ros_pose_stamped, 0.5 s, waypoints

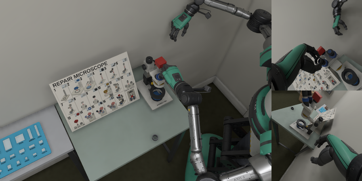R 502 -421 234, 0 0 -100, 64 77 0, 46, tips 15 16 125, 24 77 126, 6 77 125, -10 40 66, -21 39 59. L 510 -69 318, 44 -38 -82, -43 71 -56, 26, tips 14 -26 125, 24 -67 125, 6 -66 126, -10 -41 60, -21 -40 54. Base. Camera 479 617 1229, 13 -52 -84, -96 -27 2
right_pose: {position: {x: 0.5020, y: -0.4212, z: 0.2342}, orientation: {x: -0.341, y: -0.940, z: -0.002, w: 0.001}}
right_gripper: {position: 0.0457}
right_thumb: {thumb_x: 0.0153, thumb_y: 0.0164, thumb_z: 0.1245}
right_index: {index_x: 0.0239, index_y: 0.0772, index_z: 0.1255}
right_middle: {middle_x: 0.0061, middle_y: 0.0770, middle_z: 0.1253}
right_ring: {ring_x: -0.0098, ring_y: 0.0397, ring_z: 0.0663}
right_little: {little_x: -0.0211, little_y: 0.0389, little_z: 0.0595}
left_pose: {position: {x: 0.5095, y: -0.0687, z: 0.3177}, orientation: {x: -0.284, y: 0.910, z: -0.258, w: 0.161}}
left_gripper: {position: 0.0258}
left_thumb: {thumb_x: 0.0143, thumb_y: -0.0256, thumb_z: 0.1248}
left_index: {index_x: 0.0239, index_y: -0.0665, index_z: 0.1252}
left_middle: {middle_x: 0.0058, middle_y: -0.0662, middle_z: 0.1260}
left_ring: {ring_x: -0.0096, ring_y: -0.0414, ring_z: 0.0596}
left_little: {little_x: -0.0214, little_y: -0.0402, little_z: 0.0541}
base: {forward: 0.0000, left: 0.0000, turn_left: 0.000}

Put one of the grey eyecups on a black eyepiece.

right_pose: {position: {x: 0.5020, y: -0.4213, z: 0.2341}, orientation: {x: -0.341, y: -0.940, z: -0.002, w: 0.001}}
right_gripper: {position: 0.0456}
right_thumb: {thumb_x: 0.0153, thumb_y: 0.0163, thumb_z: 0.1245}
right_ring: {ring_x: -0.0098, ring_y: 0.0398, ring_z: 0.0663}
right_little: {little_x: -0.0209, little_y: 0.0388, little_z: 0.0595}
left_pose: {position: {x: 0.5113, y: -0.0715, z: 0.3155}, orientation: {x: -0.286, y: 0.907, z: -0.260, w: 0.169}}
left_gripper: {position: 0.0112}
left_thumb: {thumb_x: 0.0148, thumb_y: -0.0315, thumb_z: 0.1238}
left_index: {index_x: 0.0236, index_y: -0.0647, index_z: 0.1247}
left_middle: {middle_x: 0.0057, middle_y: -0.0625, middle_z: 0.1249}
left_ring: {ring_x: -0.0096, ring_y: -0.0414, ring_z: 0.0593}
left_little: {little_x: -0.0206, little_y: -0.0402, little_z: 0.0547}
base: {forward: -0.0002, left: 0.0000, turn_left: 0.000}
